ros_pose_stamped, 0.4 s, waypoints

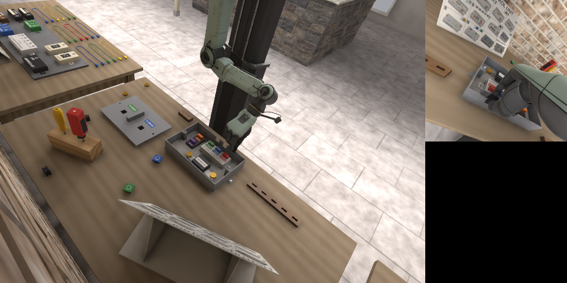R 157 368 76, 8 -1 -100, 99 15 8, 2, tips 21 41 149, 23 71 150, 8 54 76, -13 51 67. Base. Camera 728 876 835, -47 -53 -71, -84 51 17
pose: {position: {x: 0.1572, y: 0.3676, z: 0.0762}, orientation: {x: 0.651, y: 0.758, z: 0.025, w: 0.033}}
gripper: {position: 0.0024}
thumb: {thumb_x: 0.0210, thumb_y: 0.0408, thumb_z: 0.1487}
index: {index_x: 0.0230, index_y: 0.0706, index_z: 0.1502}
middle: {middle_x: 0.0084, middle_y: 0.0538, middle_z: 0.0760}
ring: {ring_x: -0.0133, ring_y: 0.0515, ring_z: 0.0675}
base: {forward: 0.0000, left: 0.0000, turn_left: 0.000}

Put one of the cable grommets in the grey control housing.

pose: {position: {x: 0.1571, y: 0.3675, z: 0.0660}, orientation: {x: 0.651, y: 0.758, z: 0.025, w: 0.033}}
gripper: {position: 0.0000}
thumb: {thumb_x: 0.0240, thumb_y: 0.0640, thumb_z: 0.1405}
index: {index_x: 0.0249, index_y: 0.0489, index_z: 0.1417}
middle: {middle_x: 0.0084, middle_y: 0.0533, middle_z: 0.0762}
ring: {ring_x: -0.0133, ring_y: 0.0515, ring_z: 0.0674}
